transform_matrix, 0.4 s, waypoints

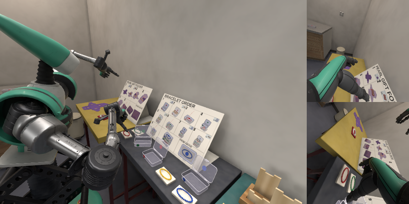R 410 50 91, 48 11 -87, -8 99 8, 69, tips 15 -11 123, 15 104 124, 6 43 74, -10 40 66, -22 39 60. L 393 412 354, 71 41 -58, 50 -86 0, 96, tips 15 12 123, 21 -106 124, 4 -106 125, -13 -107 122, -28 -104 102. Base. Camera 293 -753 521, 34 88 -32, 94 -35 3
right matrix: -0.876 -0.076 0.476 0.410 -0.027 0.994 0.109 0.050 -0.481 0.082 -0.873 0.091; gripper: 0.069; thumb: 0.015 -0.011 0.123; index: 0.015 0.104 0.124; middle: 0.006 0.043 0.074; ring: -0.010 0.040 0.066; little: -0.022 0.039 0.060
left matrix: 0.498 0.502 0.707 0.393 0.290 -0.865 0.410 0.412 0.817 0.000 -0.576 0.354; gripper: 0.096; thumb: 0.015 0.012 0.123; index: 0.021 -0.106 0.124; middle: 0.004 -0.106 0.125; ring: -0.013 -0.107 0.122; little: -0.028 -0.104 0.102
base: 0.000 0.000 0.000

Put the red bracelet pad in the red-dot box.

right matrix: -0.823 -0.173 0.540 0.396 -0.144 0.985 0.096 0.067 -0.549 0.002 -0.836 0.041; little: -0.021 0.039 0.060
left matrix: 0.498 0.502 0.707 0.393 0.289 -0.865 0.410 0.412 0.817 0.000 -0.576 0.354
